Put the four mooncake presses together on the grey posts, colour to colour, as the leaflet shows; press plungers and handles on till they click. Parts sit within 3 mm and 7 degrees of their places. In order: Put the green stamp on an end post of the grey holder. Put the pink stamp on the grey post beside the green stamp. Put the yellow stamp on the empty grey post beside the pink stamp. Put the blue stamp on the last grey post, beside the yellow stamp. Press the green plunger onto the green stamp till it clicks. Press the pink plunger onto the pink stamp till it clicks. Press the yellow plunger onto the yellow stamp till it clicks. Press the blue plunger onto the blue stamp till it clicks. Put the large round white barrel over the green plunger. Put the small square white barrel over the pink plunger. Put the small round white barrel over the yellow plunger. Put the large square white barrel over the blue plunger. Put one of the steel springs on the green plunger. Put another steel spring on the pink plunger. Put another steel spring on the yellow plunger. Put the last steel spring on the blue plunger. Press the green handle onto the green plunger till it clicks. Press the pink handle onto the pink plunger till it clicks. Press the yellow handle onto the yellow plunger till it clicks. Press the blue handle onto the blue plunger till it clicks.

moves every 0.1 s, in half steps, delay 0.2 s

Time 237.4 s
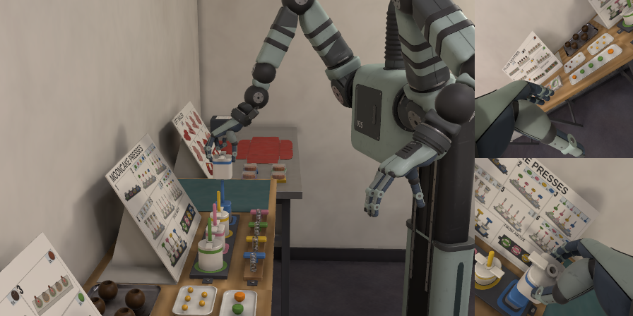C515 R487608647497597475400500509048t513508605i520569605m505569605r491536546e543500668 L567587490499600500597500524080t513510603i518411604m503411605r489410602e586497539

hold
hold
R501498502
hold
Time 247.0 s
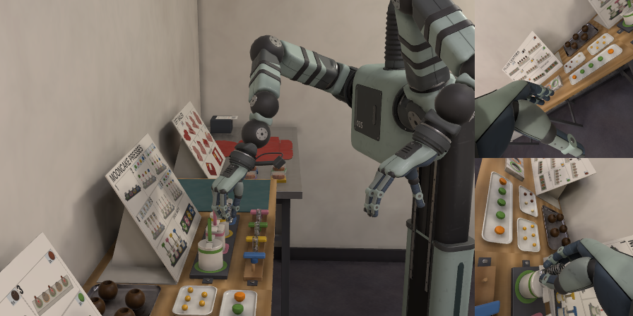C515 R490617570500600500423500436008t513529604i520550605m505551605r492535549e520532644 L567587490499600500597500524080t513510603i518411604m503411605r489410602e586497539

R461496516i499495498r500501499
R473516512r500501499e486524509
R486522509e488526505
R497514505e493516501
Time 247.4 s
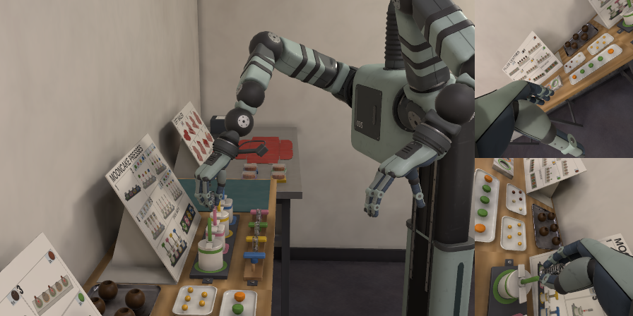C515 R481615573500600500423500436008t513529604i520549605m505551605r492536548e519533647 L567587490499600500597500524080t513510603i518411604m503411605r489410602e586497539

R500504503e499506498
R501498502498500501500e500502497
hold
hold
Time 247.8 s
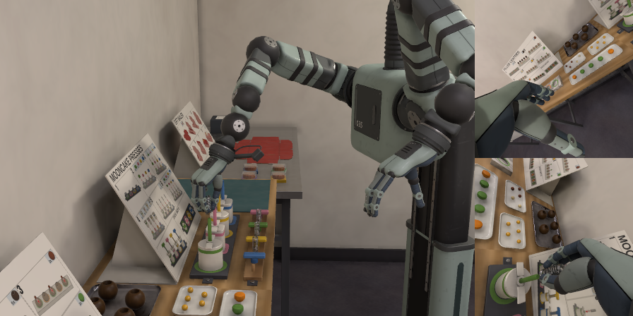C515 R481618573500600500423500436008t513529604i520549605m505551605r492536547e518535647 L567588490499600500597500524080t513510603i518411604m503411605r489410602e586497539

R503502503
R504508505
R504512505
R503514503
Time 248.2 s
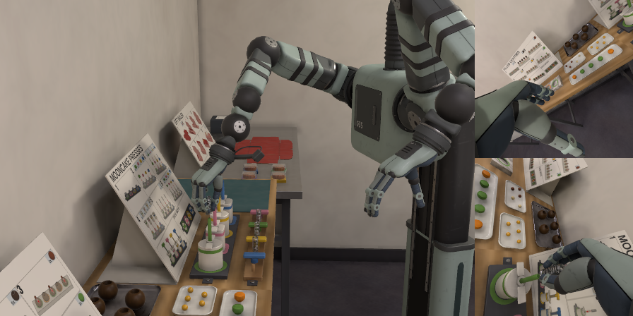C515 R481618573500600499423499436008t513529604i520549605m505551605r492536547e518535647 L567587490499600500597500524080t513510603i518411604m503411605r489410602e586497539

R503514503
R501518504
R501526504
R501534502
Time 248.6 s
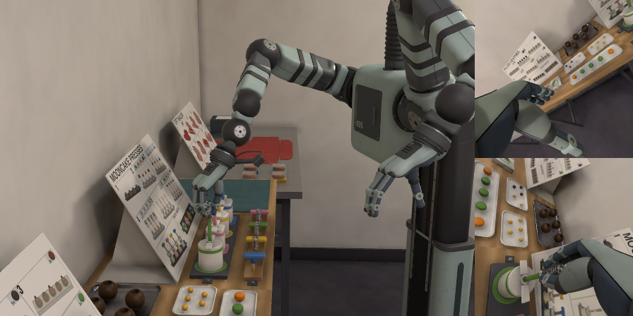C515 R481622573500600499423499436008t513529604i520549605m505551605r492536547e517537647 L567588490499600500597500524080t513510603i518411604m503411605r489410602e586497539

R503538500
R503538503
R501532504
R503524503
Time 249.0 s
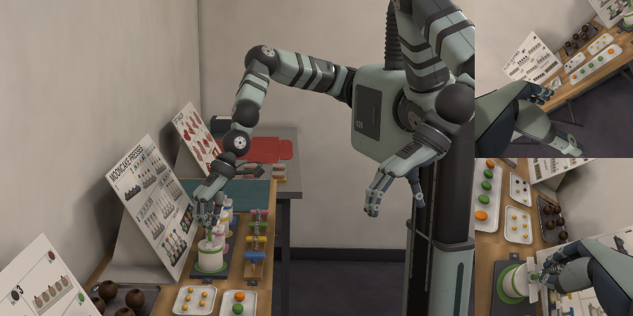C515 R481630573500600500423500436008t513529604i520549605m505551605r492536547e516542645 L567588490499600500597500524080t513510603i518411604m503411605r489410602e586497539

R503516503
R503510503
R501504502
hold
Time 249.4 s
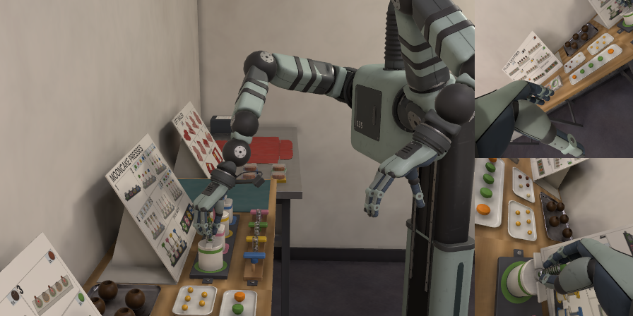C515 R481634573500600499423499436008t513529604i520549605m505551605r492536547e516545645 L567588490499600500597500524080t513510603i518411604m503411605r489410602e586497539

hold
hold
Rt500505499i500498500m500498499
Rt500499500i500499500m500499500
Ri500501500m500501500
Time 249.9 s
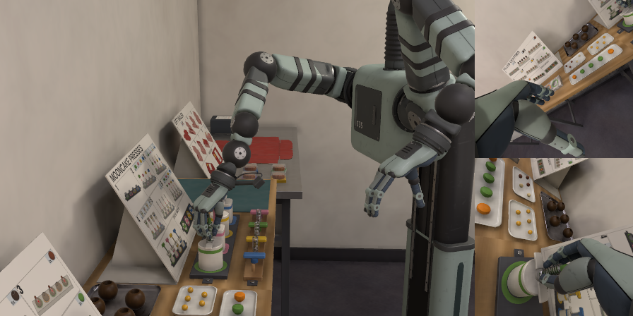C515 R481634573500600499423499436009t513529605i520550605m505551605r492536547e516545644 L567588490499600500597500524080t513510603i518411604m503411605r489410602e586497539

hold
Rt500500499i500502500m500501500
Rt500499500m500502500
Rt500495500i500505500m500505500
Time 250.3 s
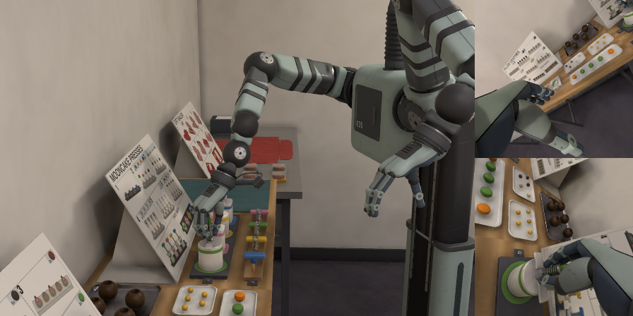C515 R481634573500600499423499436011t513527604i520551605m505552606r492536547e516545644 L567588490499600500597500524080t513510603i518411604m503411605r489410602e586497539

Rt500492500i500507500m500507500r500499504
Rr500498505
Ri500504500r500498506
Rr500499504
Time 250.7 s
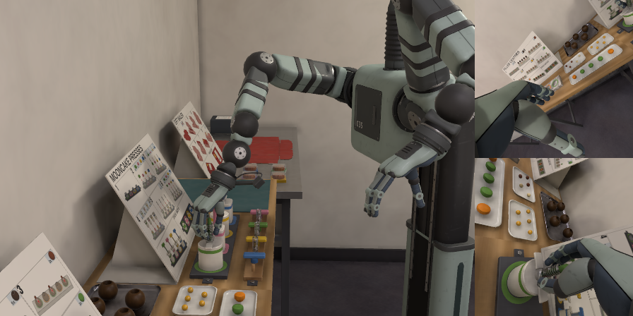C515 R481634573500600499423499436025t512521604i520557605m505558606r492535551e516545644 L567588490499600500597500524080t513510603i518411604m503411605r489410602e586497539

Rr500500503
R503490503
R503474503
R503454503
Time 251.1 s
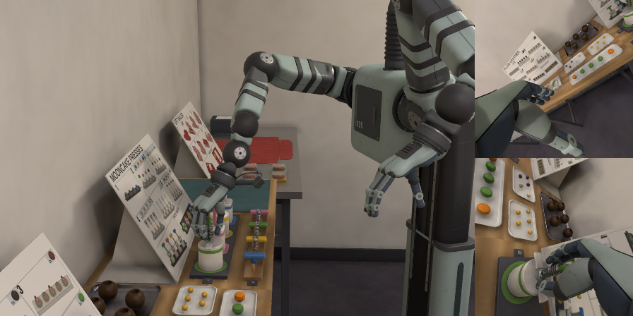C515 R481634573500600500423499436027t512519604i520559605m505559606r492534555e516545645 L567588490499600500597500524080t513510603i518411604m503411605r489410602e586497539

R504436505
R510432510
R520440515
R535462521e503472523
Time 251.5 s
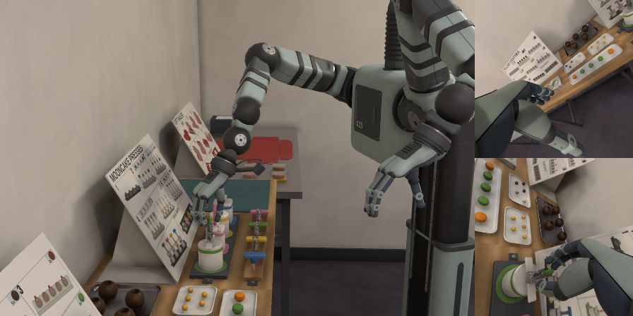C515 R482622574499600499423499436027t512519604i520559605m505559606r492534555e517537647 L567588490499600500597500524080t513510603i518411604m503411605r489410602e586497539

R546488527
R556516534
R561542540
R565558542
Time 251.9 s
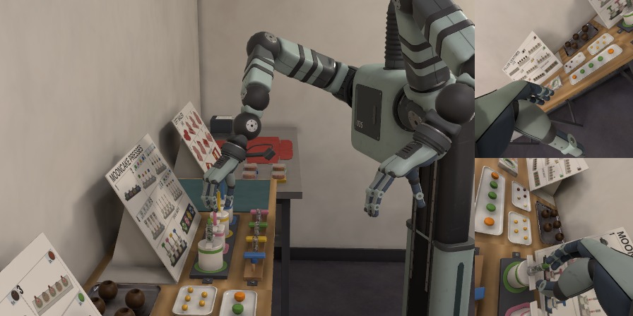C515 R490619579499600499423499436027t512519604i520559605m505559606r492534555e518532652 L567588490499600500597500524080t513510603i518411604m503411605r489410602e586497539

R563562539
R555558533
R546550527
R536538522
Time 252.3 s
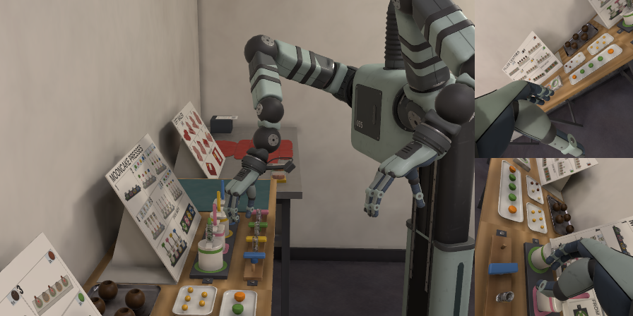C515 R503631586499600499423499436027t512519604i520559605m505559606r492534555e516536653 L567588490499600500597500524080t513510603i518411604m503411605r489410602e586497539

R527528517
R517516512
hold
R503500503
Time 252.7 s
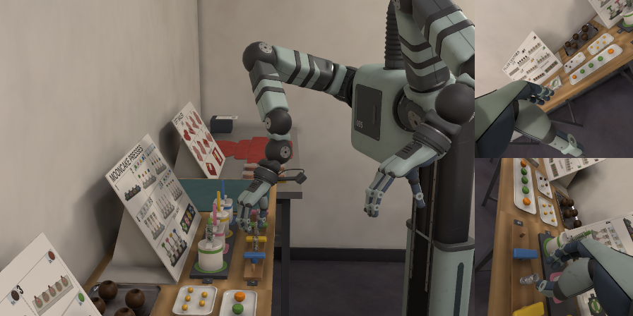C515 R508638589500600499423499436027t512519604i520559605m505559606r492534555e515539652 L567588490499600500597500524080t513510603i518411604m503411605r489410602e586497539

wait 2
R501516502e494518502
R501534502
R501548502
R501550502
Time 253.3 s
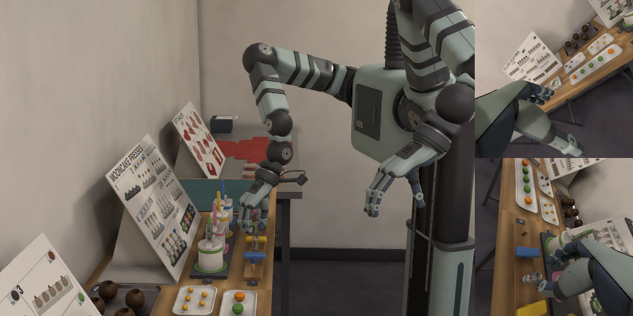C515 R508640589500600499423499436027t512519604i520559605m505559606r492534555e514543651 L567588490499600500597500524080t513510603i518411604m503411605r489410602e586497539

R503544503
R503530503
R503514503
R503504503
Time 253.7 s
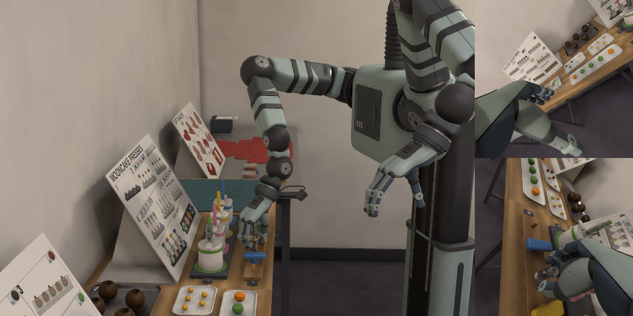C515 R508650589500600500423499436027t512519604i520559605m505559606r492534555e513550649 L567588490500600500597500524080t513510603i518411604m503411605r489410602e586497539

hold
Rt500501500i500498500m500498500
Rt500505500i500495500m500494500
Ri500495500
Rt500504500i500495500m500494499
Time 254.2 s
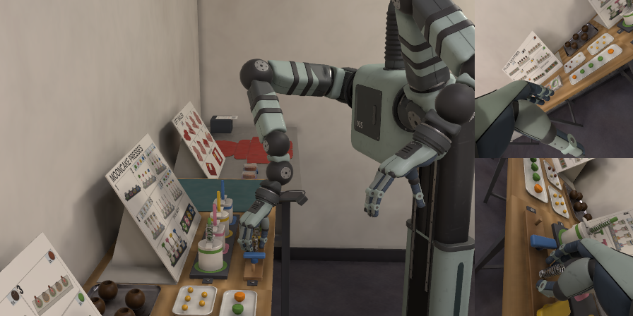C515 R508651589499600499423499436026t512520604i520558605m505558606r492534555e513550649 L567588490499600500597500524080t513510603i518411604m503411605r489410602e586497539

Rt500504500i500495500m500494499
Ri500495500m500495500
Rt500504500i500495500m500496500
Rt500504500i500494500m500495500
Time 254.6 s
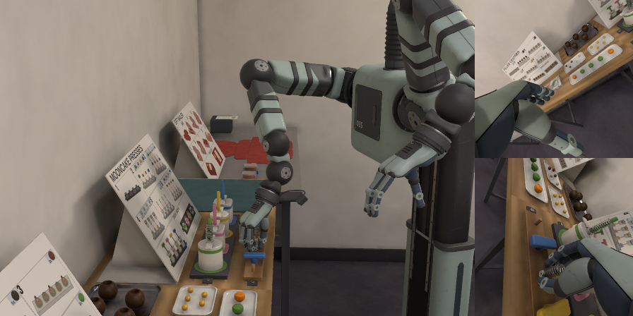C515 R508651589500600499423499436012t513526604i520551605m505550605r492534555e513550649 L567588490499600500597500524080t513510603i518411604m503411605r489410602e586497539

Rt500500499i500497500m500499500
Rt500505499i499498499m500498499
R501500502t501510497i499497498m500497498r500500497
hold
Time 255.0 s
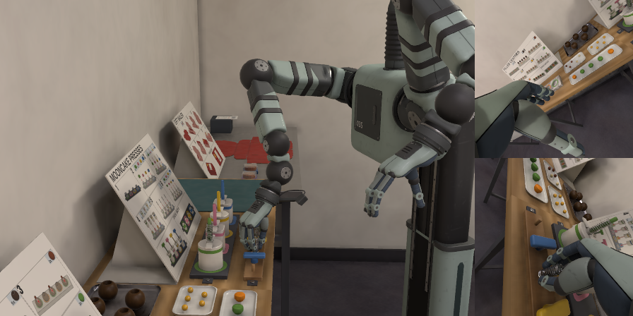C515 R508651589499600499423499436010t512525604i521548606m505548606r492534555e513550649 L567588490499600500597500524080t513510603i518411604m503411605r489410602e586497539

R501496502i499495498m500496498
R500482503r500500498
R497462503r500500498
R489438506r500500498
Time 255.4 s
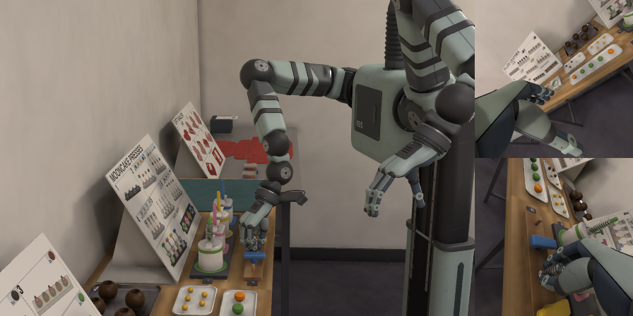C515 R508651589500600500423499436008t513528604i520548605m505548605r492534552e513549649 L567588490499600500597500524080t513510603i518411604m503411605r489410602e586497539

R478420511e505444537
R463410515r500500498
R451406519
R447408520
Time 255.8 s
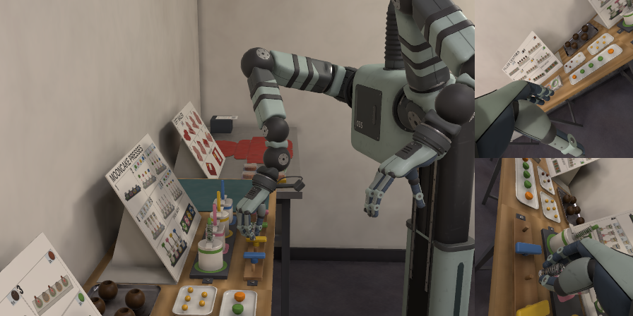C515 R505637590499600499423499436008t513527604i520548605m505548605r492534550e514538656 L567587490499600500597501524080t513510603i518411604m503411605r489410602e586497539

R444412520r500501498
R447426520
R450446521
R456474518
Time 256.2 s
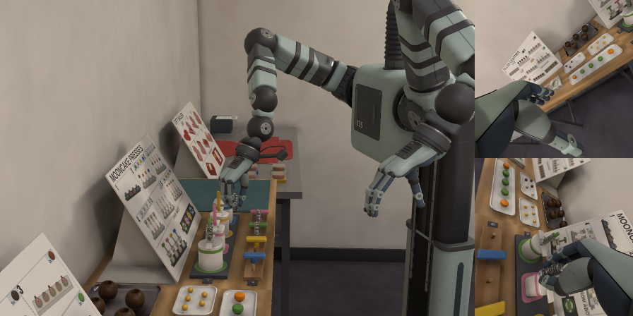C515 R493619594500600499423499436008t513527604i520548605m505548605r492535548e518527666 L567588490499600500597500524080t513510603i518411604m503411605r489410602e586497539

R461498516r500501500
R473516512
R485522507
R494516505
